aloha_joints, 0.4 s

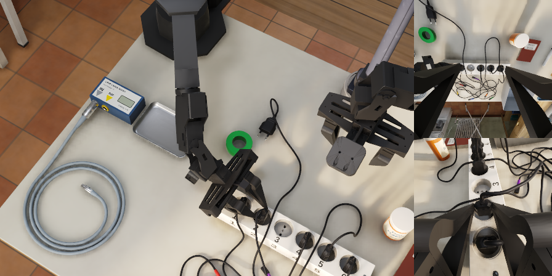R joints 38 27 99 68 42 80, 393 -46 60, -3 77 -64, 100 1 -4, 25. L joints 63 25 48 -3 107 64, 281 58 258, 4 3 -100, -3 100 3, 66. Camera 772 89 1128, -38 -26 -89, -56 83 0
[1.101, 0.440, 0.836, -0.053, 1.871, 1.117, 1.00, 0.669, 0.474, 1.728, 1.189, 0.734, 1.396, 0.38]

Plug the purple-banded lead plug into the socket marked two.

[1.101, 0.440, 0.836, -0.053, 1.871, 1.117, 1.00, 0.670, 0.474, 1.726, 1.180, 0.734, 1.397, 0.70]
